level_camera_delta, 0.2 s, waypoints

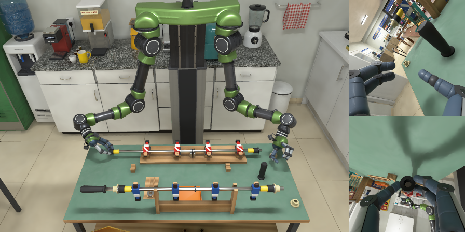R -405 1107 1082, 73 66 -16, -1 25 97, 25, tips 0 -20 145, 12 22 146, -12 21 146. L 515 1078 952, -19 21 -96, -47 84 28, 43, tips 0 30 130, 12 -29 131, -12 -29 131. Base. Camera 2022, -2 62 78, 100 3 0

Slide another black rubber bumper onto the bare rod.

R522501500500500500485t500507498i500494498m500495498 L500500500500500500501t500500500i500500500m500500500 B500500500
